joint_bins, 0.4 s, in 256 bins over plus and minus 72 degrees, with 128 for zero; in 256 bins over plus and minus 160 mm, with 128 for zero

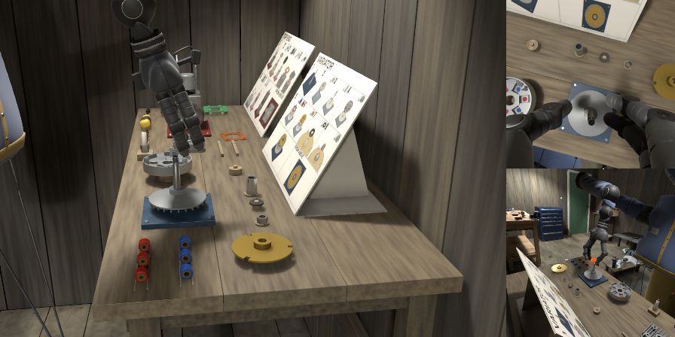R joints 117 33 -104 135 -71 -1 -103, 604 -52 153, 28 13 -95, 42 -91 1, 47, tips 0 -39 177, 15 31 178, -15 31 178. Torso joints 572. Base. Camera 827 -1050 456, -9 94 -34, 100 9 0

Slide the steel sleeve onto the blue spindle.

127 123 129 120 128 127 127 63 128 129 128 128 127 128 128 127 128 128 128 128 128
